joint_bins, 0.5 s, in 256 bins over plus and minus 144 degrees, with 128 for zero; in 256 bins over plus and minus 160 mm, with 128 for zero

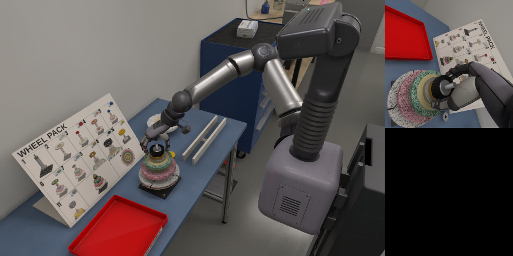R joints 137 32 41 109 -71 -28 23, 511 -30 173, 0 0 -100, 78 63 0, 58, tips 12 4 104, 20 75 105, 5 75 105, -8 34 55. Torso joints 726. Base. Camera 50 566 806, 38 -71 -59, -88 -47 0

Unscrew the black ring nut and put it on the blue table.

137 102 121 126 131 116 185 186 128 128 128 128 128 128 128 128 128 128 128 128 128 128 128 128
